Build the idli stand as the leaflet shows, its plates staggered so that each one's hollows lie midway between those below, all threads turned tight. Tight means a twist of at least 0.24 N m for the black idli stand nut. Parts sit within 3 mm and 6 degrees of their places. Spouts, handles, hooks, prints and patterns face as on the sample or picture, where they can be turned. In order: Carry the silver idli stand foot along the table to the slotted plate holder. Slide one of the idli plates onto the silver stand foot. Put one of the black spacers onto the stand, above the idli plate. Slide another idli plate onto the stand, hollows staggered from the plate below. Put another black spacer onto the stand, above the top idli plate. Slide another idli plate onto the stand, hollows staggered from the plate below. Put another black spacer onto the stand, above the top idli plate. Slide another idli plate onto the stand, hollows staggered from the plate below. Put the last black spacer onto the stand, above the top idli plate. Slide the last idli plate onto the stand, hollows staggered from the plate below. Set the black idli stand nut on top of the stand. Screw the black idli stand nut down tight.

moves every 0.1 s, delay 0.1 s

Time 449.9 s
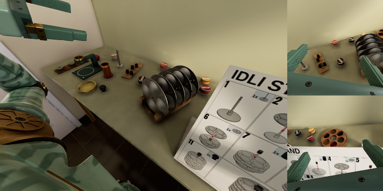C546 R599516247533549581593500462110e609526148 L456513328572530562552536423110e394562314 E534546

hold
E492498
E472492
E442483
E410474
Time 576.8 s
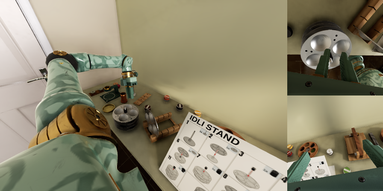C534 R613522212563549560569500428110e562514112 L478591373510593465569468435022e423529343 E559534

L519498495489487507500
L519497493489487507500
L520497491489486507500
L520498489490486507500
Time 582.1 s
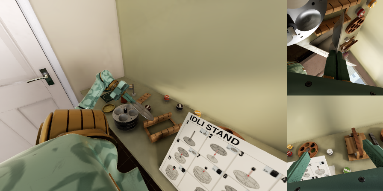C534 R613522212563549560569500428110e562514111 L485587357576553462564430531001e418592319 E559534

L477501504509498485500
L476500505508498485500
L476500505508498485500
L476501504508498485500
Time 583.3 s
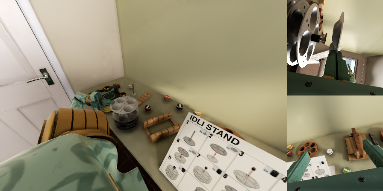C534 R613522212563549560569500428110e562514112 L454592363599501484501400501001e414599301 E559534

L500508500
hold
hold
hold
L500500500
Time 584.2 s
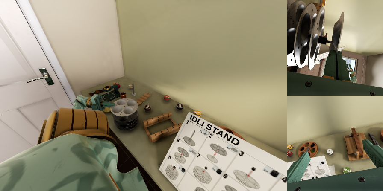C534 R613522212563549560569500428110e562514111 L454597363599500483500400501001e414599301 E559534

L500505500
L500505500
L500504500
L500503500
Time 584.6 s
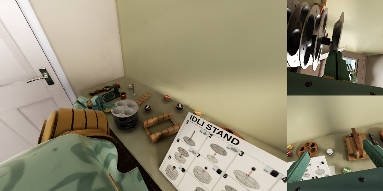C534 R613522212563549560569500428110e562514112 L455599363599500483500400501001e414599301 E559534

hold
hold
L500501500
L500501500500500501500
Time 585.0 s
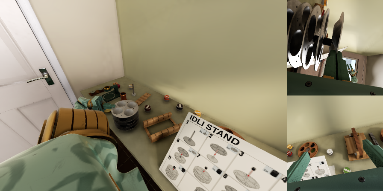C534 R613522212563549560569500428110e562514112 L455600363599500483500400501001e414599301 E559534

L499501499501500503500
L499502499501499503500
L500501500500499502500
L500500500500500502500
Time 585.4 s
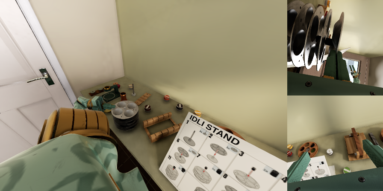C534 R613522212563549560569500428110e562514112 L454601363599504484504400500001e413599301 E559534

L500500500
L500501500
hold
L500500500500500500513
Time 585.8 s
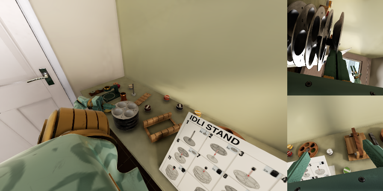C534 R613522212563549560569500428110e562514112 L455601363599506484506400500001e413598301 E559534

hold
hold
hold
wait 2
L494500501
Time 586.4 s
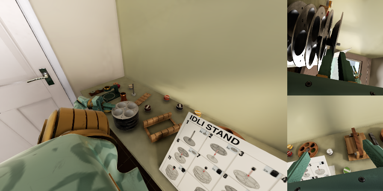C534 R613522212563549560569500428110e562514112 L455601363599506484506400500014e413598301 E559534

L486499502500501500503
L476493504
L470489505502501500537
L479493505508504501500
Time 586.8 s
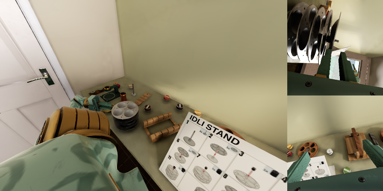C534 R613522212563549560569500428110e562514112 L447600364598506483506400500032e409594303 E559534

L492499504513507502509
L499503502515509503500
L500503501516509504500
L500502500516509504500
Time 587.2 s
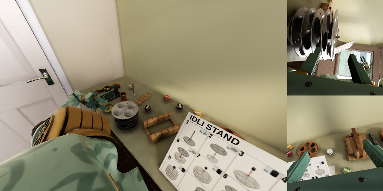C534 R613522212563549560569500428110e562514111 L443599366596513474508402479056e404583309 E559534

L499502499515509504500
L499502499515508503500
L500502499516508503500e498492505
L500502499516509503500
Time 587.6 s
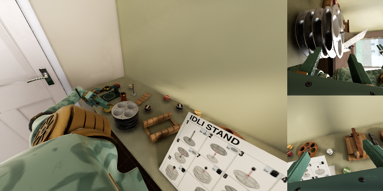C534 R613522212563549560569500428110e562514112 L442601365591525467508411456056e403577313 E559534

L499502500516509504500
L499502501516508504500
L500502501515508503500
L500502502515509503500
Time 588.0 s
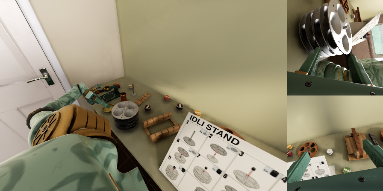C534 R613522212563549560569500428110e562514112 L442602366584539463505425434056e402573314 E559534

L500503503516509503500
L501504504516508504500
L501504506516508504500
L501504508516508503500e502501502
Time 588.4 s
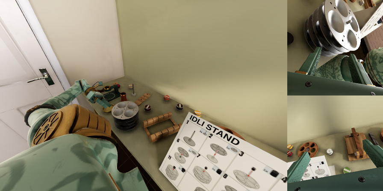C534 R613522212563549560569500428110e562514112 L443603367577552463499443418056e401570315 E559534

L502505509515508503500
L503507511515508503500
L503507513516508504500
L504508516516508504500
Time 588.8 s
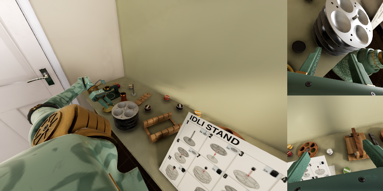C534 R613522212563549560569500428110e562514112 L443606371571562467491461408056e402570317 E559534

L504509518516508503500
L505511521516508503500
L506512523515508504500
L507516522514507503500
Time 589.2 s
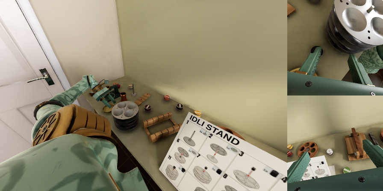C534 R613522212563549560569500428110e562514112 L446611380563574476478487403056e404569321 E559534

L508519518512505502500
L507518510507503502500
L505514503
L502508500
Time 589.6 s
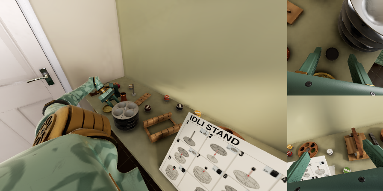C534 R613522212563549560569500428110e562514111 L449619387559579482471499404056e408571325 E559534

hold
hold
hold
L501505500500500500496
L503511500501500500492
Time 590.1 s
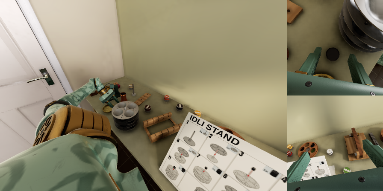C534 R613522212563549560569500428110e562514112 L449620387559579482472499404056e408572325 E559534

L504517500
L505520501
L504517500500499500500e506511500
L502513500
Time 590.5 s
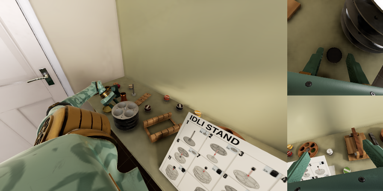C534 R613522212563549560569500428110e562514112 L451626387559579483472500404048e410575325 E559534

L501507499
L500503499
hold
hold
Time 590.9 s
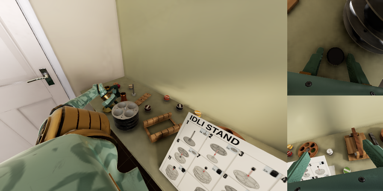C534 R613522212563549560569500428110e562514112 L452631387559579483472500404048e411577325 E559534

L500499500500500500460
L500499500500500500460
L500500500500500500460
L500500500500500500490
